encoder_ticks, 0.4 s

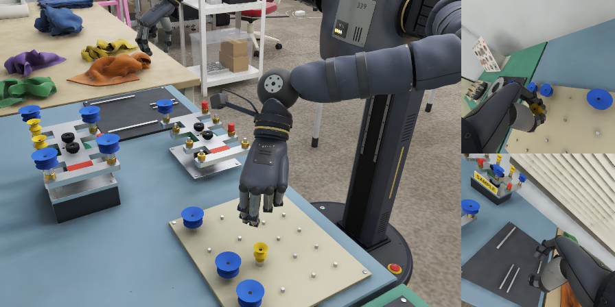R joints 115 74 -112 112 -108 61 -136, 537 -348 183, 0 0 -100, 100 0 0, 37, tips 15 21 124, 24 72 125, 6 73 125, -10 40 66, -21 39 59. L joints 97 47 -111 91 56 -76 99, 625 329 85, 0 0 -100, -70 -72 0, 5, tips 15 -36 124, 24 -55 126, 6 -56 125, -10 -41 57, -21 -41 52. Torso joints 650. Base. Camera 934 791 547, -42 -74 -52, -87 49 1
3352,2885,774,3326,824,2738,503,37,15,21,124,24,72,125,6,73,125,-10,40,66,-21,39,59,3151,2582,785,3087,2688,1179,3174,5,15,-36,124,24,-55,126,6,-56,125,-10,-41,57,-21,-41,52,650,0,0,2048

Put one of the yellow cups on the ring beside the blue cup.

3356,2885,776,3326,828,2742,501,37,15,21,124,24,73,125,6,73,126,-10,40,66,-21,40,59,3179,2496,800,3134,2712,1169,3157,0,17,-49,120,22,-47,123,6,-50,123,-10,-43,56,-21,-41,51,646,0,0,2048
